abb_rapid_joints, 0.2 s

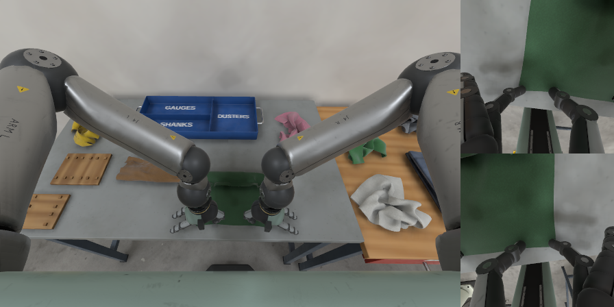R joints 93 21 -125 130 -60 -19 -70, 317 -104 18, 0 1 -100, -12 -99 -1, 37, tips 0 -29 145, 23 103 129, 0 26 146, -23 103 129. L joints 94 17 -124 127 -59 -17 -70, 318 79 18, -1 -2 -100, 8 -100 1, 38, tips 0 29 145, 23 -101 131, 0 -27 146, -23 -103 129. Torso joints 809. Base. Head 0 54. Camera 127 0 666, 58 0 -81, 0 -100 0
T_ROB_R: MoveAbsJ [93.4,21.1,-125.2,129.7,-60.2,-18.7,-70.5], vmax, fine, tool0;
T_ROB_R: g_MoveTo 37.3;
T_ROB_R: Set_thumb [0.0,-28.6,144.9];
T_ROB_R: Set_index [23.0,102.7,128.8];
T_ROB_R: Set_middle [0.0,26.5,146.1];
T_ROB_R: Set_ring [-23.0,103.1,128.6];
T_ROB_L: MoveAbsJ [93.8,16.6,-124.5,127.3,-59.4,-16.5,-70.3], vmax, fine, tool0;
T_ROB_L: g_MoveTo 37.6;
T_ROB_L: Set_thumb [0.0,28.5,145.1];
T_ROB_L: Set_index [23.0,-100.6,131.0];
T_ROB_L: Set_middle [0.0,-26.7,146.0];
T_ROB_L: Set_ring [-23.0,-102.6,129.0];
Set_torso [809.2];
Set_base [0.0,0.0,0.0];
Set_head [0.0,54.4];

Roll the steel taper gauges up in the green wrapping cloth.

T_ROB_R: MoveAbsJ [93.2,21.3,-125.3,129.3,-60.0,-18.5,-71.2], vmax, fine, tool0;
T_ROB_R: g_MoveTo 36.6;
T_ROB_R: Set_thumb [0.0,-26.7,144.8];
T_ROB_R: Set_index [23.0,102.1,129.1];
T_ROB_R: Set_middle [0.0,26.8,146.6];
T_ROB_R: Set_ring [-23.0,103.9,128.8];
T_ROB_L: MoveAbsJ [93.6,16.8,-124.6,127.0,-59.1,-16.6,-70.7], vmax, fine, tool0;
T_ROB_L: g_MoveTo 36.4;
T_ROB_L: Set_thumb [0.0,26.5,145.1];
T_ROB_L: Set_index [23.0,-102.6,129.0];
T_ROB_L: Set_middle [0.0,-26.9,146.5];
T_ROB_L: Set_ring [-23.0,-103.0,128.6];
Set_base [0.0,-0.1,0.0];
Set_head [-0.2,54.4];
